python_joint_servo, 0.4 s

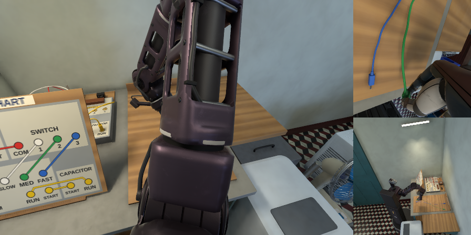R joints 3 142 -58 125 -44 68 -96, 114 -372 116, -25 78 -58, -59 -60 -55, 2, tips 13 29 104, 13 48 105, 5 38 53, -9 35 47, -18 35 43. Torso joints 576. Base. Head -80 42. Camera 64 -85 484, 13 -73 -67, -98 -17 0
arm.servo_j([0.046, 2.482, -1.016, 2.190, -0.762, 1.185, -1.683])
arm.gripper.move(0.002)
arm.move_thumb(0.013, 0.029, 0.104)
arm.move_index(0.013, 0.048, 0.105)
arm.move_middle(0.005, 0.038, 0.053)
arm.move_ring(-0.009, 0.035, 0.047)
arm.move_little(-0.018, 0.035, 0.043)
torso.move(0.576)
base.move(0.000, 0.000, 0.000)
head.move(-1.396, 0.734)

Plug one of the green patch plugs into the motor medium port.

arm.servo_j([0.211, 2.446, -0.917, 2.084, -0.699, 1.229, -1.839])
arm.gripper.move(0.000)
arm.move_thumb(0.015, 0.043, 0.099)
arm.move_index(0.016, 0.034, 0.100)
arm.move_little(-0.018, 0.036, 0.043)
